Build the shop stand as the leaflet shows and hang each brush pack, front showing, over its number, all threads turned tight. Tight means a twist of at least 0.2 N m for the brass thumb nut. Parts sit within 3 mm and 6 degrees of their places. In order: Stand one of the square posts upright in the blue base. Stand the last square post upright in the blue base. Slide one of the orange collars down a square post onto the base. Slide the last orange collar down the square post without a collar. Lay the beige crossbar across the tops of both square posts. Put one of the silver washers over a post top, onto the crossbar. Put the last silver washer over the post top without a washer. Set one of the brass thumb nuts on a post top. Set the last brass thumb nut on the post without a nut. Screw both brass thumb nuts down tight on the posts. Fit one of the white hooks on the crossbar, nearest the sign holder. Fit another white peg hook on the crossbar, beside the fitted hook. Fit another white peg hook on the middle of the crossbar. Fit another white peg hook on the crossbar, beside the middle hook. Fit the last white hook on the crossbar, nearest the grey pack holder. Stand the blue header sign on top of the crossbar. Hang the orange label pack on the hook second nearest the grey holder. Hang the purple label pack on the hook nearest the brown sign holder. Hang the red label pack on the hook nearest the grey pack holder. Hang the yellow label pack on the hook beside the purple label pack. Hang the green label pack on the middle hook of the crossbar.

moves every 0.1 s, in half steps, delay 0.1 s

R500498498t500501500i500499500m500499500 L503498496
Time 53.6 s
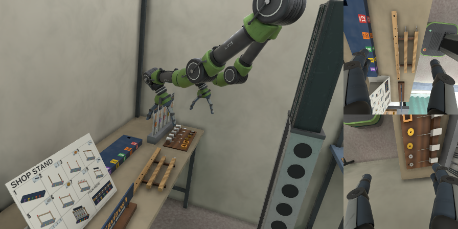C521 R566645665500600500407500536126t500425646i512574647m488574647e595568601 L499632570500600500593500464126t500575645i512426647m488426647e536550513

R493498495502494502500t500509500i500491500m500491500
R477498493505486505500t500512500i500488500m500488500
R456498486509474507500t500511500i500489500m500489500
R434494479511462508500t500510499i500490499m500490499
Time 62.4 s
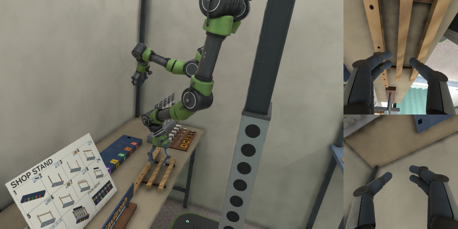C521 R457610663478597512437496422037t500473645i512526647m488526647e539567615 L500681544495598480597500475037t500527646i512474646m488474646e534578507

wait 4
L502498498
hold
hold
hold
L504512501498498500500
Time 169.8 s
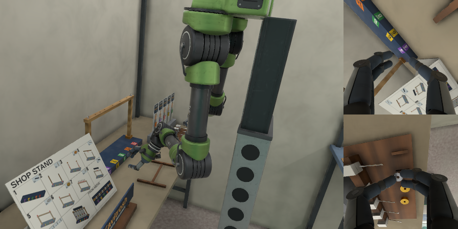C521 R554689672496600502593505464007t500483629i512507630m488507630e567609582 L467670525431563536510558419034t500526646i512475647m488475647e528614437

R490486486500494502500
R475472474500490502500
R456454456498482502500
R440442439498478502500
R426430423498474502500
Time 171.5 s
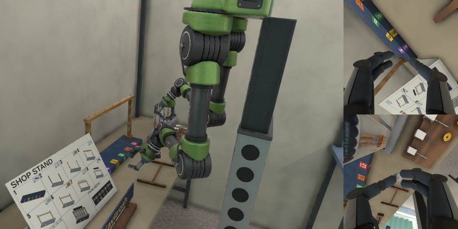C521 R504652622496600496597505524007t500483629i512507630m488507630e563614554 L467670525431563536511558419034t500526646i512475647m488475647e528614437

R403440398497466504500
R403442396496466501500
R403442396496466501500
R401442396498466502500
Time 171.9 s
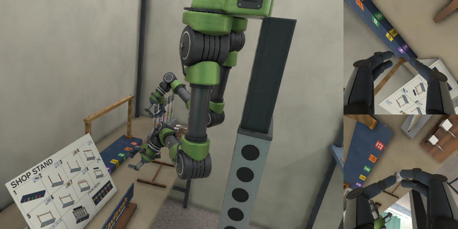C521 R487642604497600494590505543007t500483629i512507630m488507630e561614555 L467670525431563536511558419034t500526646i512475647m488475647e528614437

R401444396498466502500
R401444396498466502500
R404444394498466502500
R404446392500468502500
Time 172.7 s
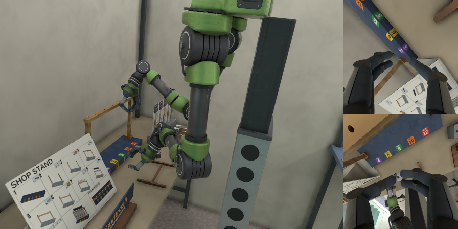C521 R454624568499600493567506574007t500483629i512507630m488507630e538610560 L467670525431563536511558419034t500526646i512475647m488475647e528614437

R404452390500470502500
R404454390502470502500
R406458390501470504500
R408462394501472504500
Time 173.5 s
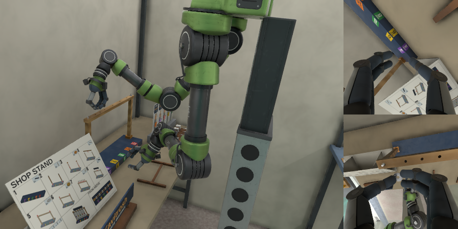C521 R422610533499600495538505593007t500483629i512507630m488507630e506594551 L467670525431563536511558419034t500526646i512475647m488475647e528614437

R477518475500494502500
R491520489
hold
Rt500504498m500499500
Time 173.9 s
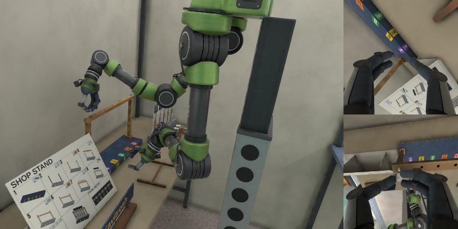C521 R416612527499600495533505594007t500483629i512507630m488507630e502591549 L467670525431563536511558419034t500526646i512475647m488475647e528614437

hold
hold
hold
hold
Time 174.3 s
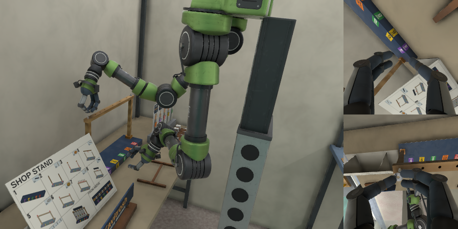C521 R416612526499600495533505594007t500483629i512508630m488507631e503591549 L467670525431563536511558419034t500526646i512475647m488475647e528614437

R504498501
R506498501t500503499i500498499
hold
hold
hold
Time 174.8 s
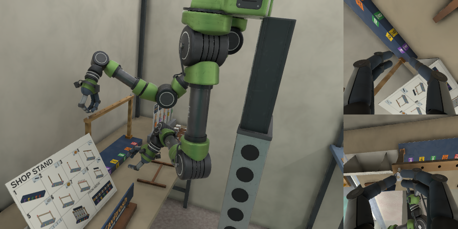C521 R417612527499600495533505594007t500483629i512508631m488507631e503591549 L467670525431563536511558419034t500526646i512475647m488475647e528614437

R500506502
R495512503
R495518505
R493516505
R497512504
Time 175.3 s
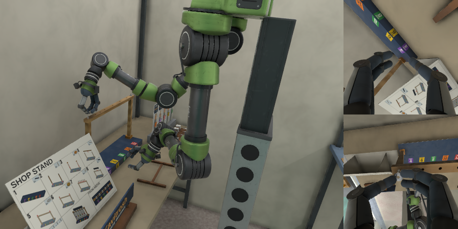C521 R416614527499600495533505594007t500483629i512508631m488507631e503591549 L467670525431563536511558419034t500526646i512475647m488475647e528614437

hold
R504502499
R505504497
R506504497
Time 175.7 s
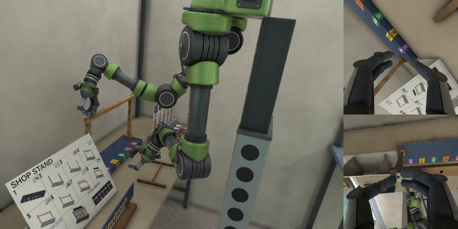C521 R415616527499600495533505594007t500483629i512508631m488507631e503592549 L467670525431563536511558419034t500526646i512475647m488475647e528614437

R506506497
R504506499
R504510499
R502512500
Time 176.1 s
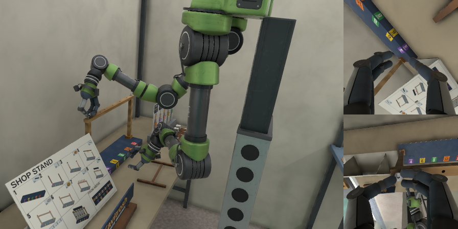C521 R416617527498600495533505594007t500483629i512508631m488507631e504592549 L467670525431563536511558419034t500526646i512475647m488475647e528614437

R502514500
hold
hold
hold
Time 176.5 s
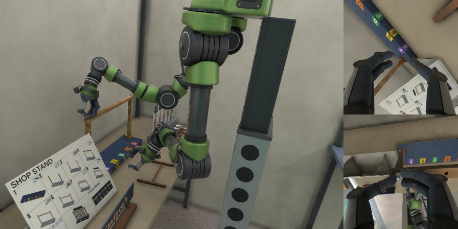C521 R416619527499600495533505594007t500483629i512508631m488507631e504593549 L467670525431563536511558419034t500526646i512475647m488475647e528614437

hold
Rt500501500i500499500m500499500
Rt500500499i500499500m500499500
Rt500498500i500502500m500502500
Rt500497500i500503500m500503500
Rt500495500i500506500m500506500
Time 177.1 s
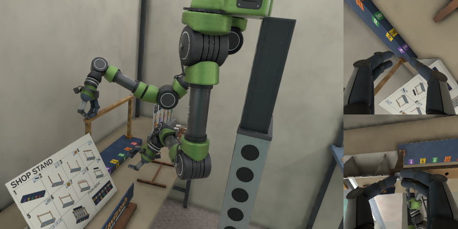C521 R416619527499600495533505594007t500483629i512508631m488507631e504593549 L467670525431563536511558419034t500526646i512475647m488475647e528614437

R502496500t500497500i500509500m500510500
R502478500t500500501
R502460502500500502500t500500501i500507500m500508500
R502450514501500504500t500494500i500510500m500510500
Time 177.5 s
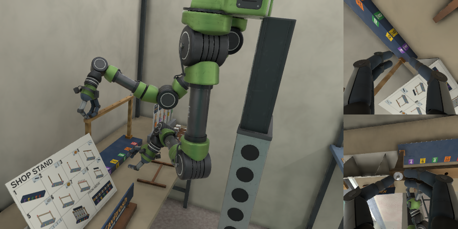C521 R416619527499600495533505594019t500479629i512515631m488515631e504592549 L467670525431563536511558419034t500526646i512475647m488475647e528614437

R502456531505502505500
R502466559511504510500
R503474583516506512500t500498500
R506480606520508517500
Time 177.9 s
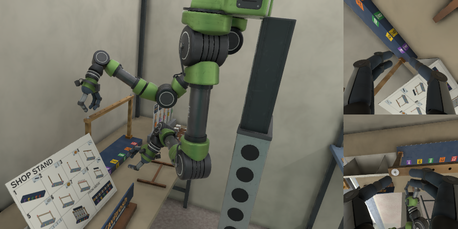C521 R416611531495600497533504594034t500474629i512524631m488524631e503592550 L467670525431563536511558419034t500526646i512475647m488475647e528614437

R506480616524508519500
R507482624524508519500
R507480624526508520500
R508480620524510519500
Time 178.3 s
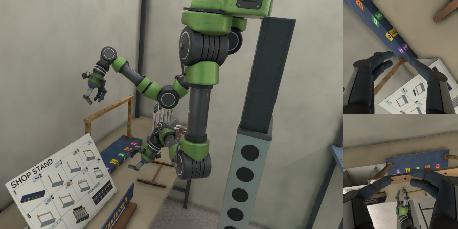C521 R416608551485598510538496593035t500473629i512525631m488525631e506594556 L467670525431563536510558419034t500526646i512475647m488475647e528614437

R509480610524510517500
R507482592520508515500
R508486572517506510500
R506492543
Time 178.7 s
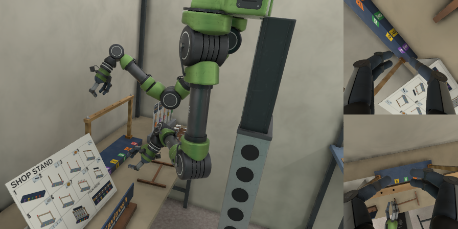C521 R417605571476594524543488589035t500473629i512525631m488525631e510596561 L467670525431563536510558419034t500526646i512475647m488475647e528614437

hold
R501498504502500502500
hold
hold
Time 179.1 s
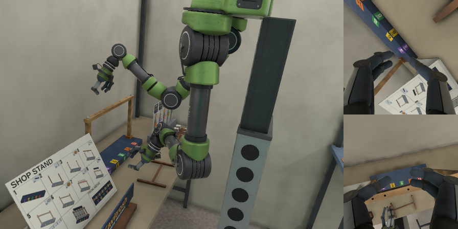C521 R417604576473592528545486588035t500473629i512525631m488525631e511597562 L467670525431563536511558419034t500526646i512475647m488475647e528614437

hold
R502496498 L502496498
R502486498e498486500 L502486498e500488502
R502470498e498470500 L502470498e500472502
R502452498e498454500 L502454500e500456502
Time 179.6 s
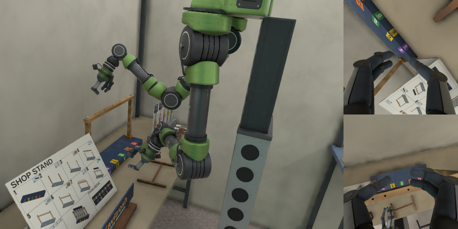C521 R417603576473592528545486588035t500473629i512525631m488525631e511597562 L467669525431563536511558419034t500526646i512475647m488475646e528613437

R502440498e494444501 L502440500e500448502
R502434498e494442501 L502436500e500446502
R502438498e496442501 L502438500e500446502
R502442498e496444501 L500442498e500446502
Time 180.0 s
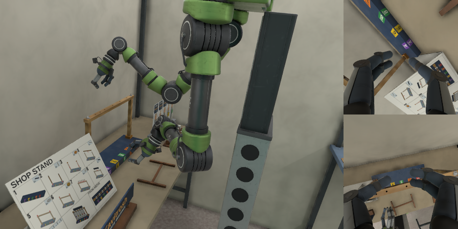C521 R417594576473592528545486588035t500473629i512525631m488525631e510588562 L467660525431563536510558419034t500526646i512475647m488475646e528605437

R502446500e498446500 L500444498e500448502
R502446500e498446502 L500446498e500448502
R502448500e500448500 L502450500e500448502
R502448498e500446500 L502450500e500448502
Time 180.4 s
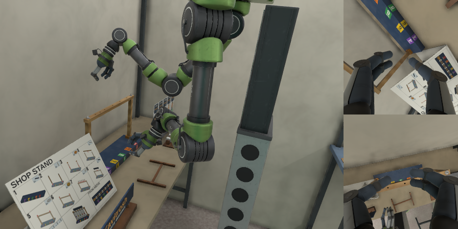C521 R417585576473592528545486588035t500473629i512525631m488525631e510579562 L467650525431563536511558419034t500526646i512475647m488475647e528596436

R502448498e500446500 L502448500e500448502
R502448498e500446500 L502446500e500448502
R502452498e500448500 L502450498e500448502
R504462501e504452499 L502462498e499450504
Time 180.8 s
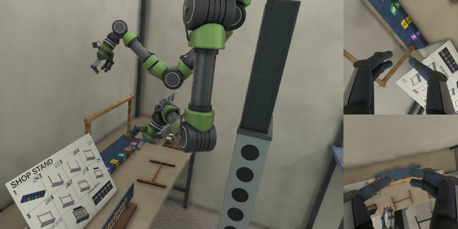C521 R417576576473592528545486588035t500473629i512525631m488525631e510570562 L467642525431563536511558419034t500526646i512475647m488475647e528587437

R504476501 L502478498
L502490500
hold
hold
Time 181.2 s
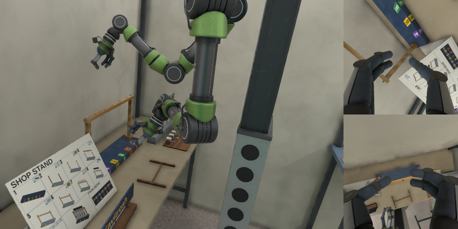C521 R417571576473592528545486588035t500473629i512525631m488525631e511564562 L467637525431563536511558419034t500526646i512475647m488475647e528581437

hold
hold
hold
B500497500
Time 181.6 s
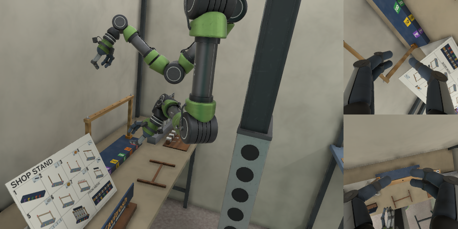C521 R417571576473592528545486588035t500473629i512525631m488525631e511564562 L467637525431563536511558419034t500526646i512475647m488475647e528581437

R502498498 B500490500
B501481500
B501471500
L505498509498500502500 B501463500
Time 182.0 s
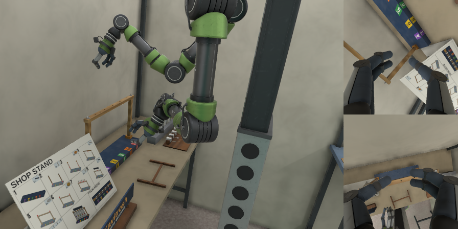C521 R418571580473592529545485588035t500473629i512525631m488525631e512564565 L468637528431562536511558420034t500526646i512475647m488475647e529581440

B501456500
B502450499
B502444499
B502439500
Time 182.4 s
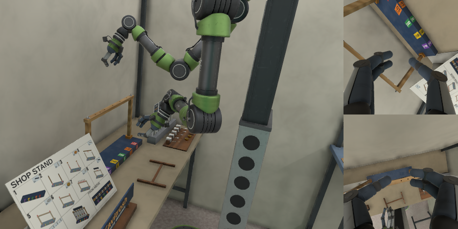C521 R425571600473592528545486588035t500473629i512525631m488525631e518564582 L475637548431562536510558419034t500526646i512475647m488475647e535581458

B502436500
B502434500
B502433499
B503432499
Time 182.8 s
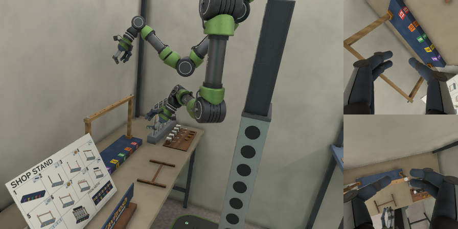C521 R434571625473592528545486588035t500473629i512525631m488525631e527564607 L484637574431562536510558419034t500526646i512475647m488475647e544581482

B503434499
B502437500
B501441500
B502445500
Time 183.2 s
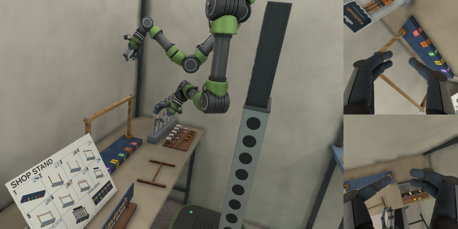C521 R443571652473592528545486588035t500473629i512525631m488525631e536564634 L493637600431562536510558419034t500526646i512475647m488475647e553581509

B502451499
B501458499
B501466500
B501474500
